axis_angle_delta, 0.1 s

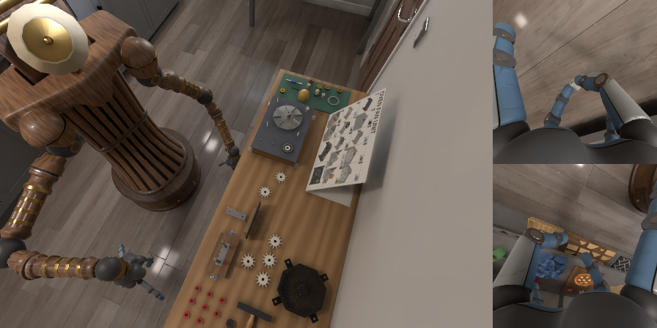R 631 -436 737, 0 0 -100, 10 99 0, 44, tips 0 -32 179, 146 0 157, 0 32 179, -146 0 157. L 435 396 74, 0 1 -100, -49 87 0, 10, tips 0 12 179, 129 0 170, 0 -17 180, -130 0 170. Base. Camera 1022 -163 1938, -27 31 -91, 78 62 -2

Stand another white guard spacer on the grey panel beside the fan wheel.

right position: 0.0 0.0 0.0; gripper: 4.4; thumb: 0.0 0.1 0.0; index: 0.0 0.0 0.0; middle: 0.0 -0.1 0.0; ring: 0.0 0.0 0.0
left position: -0.4 0.6 5.6; rotation: 0.00 0.01 -1.00 7.5; gripper: 0.0; thumb: 0.0 -0.5 -0.3; index: 0.0 0.0 0.0; middle: 0.0 0.9 -0.4; ring: 0.0 0.0 0.1
base: 0.0 0.0 0.0
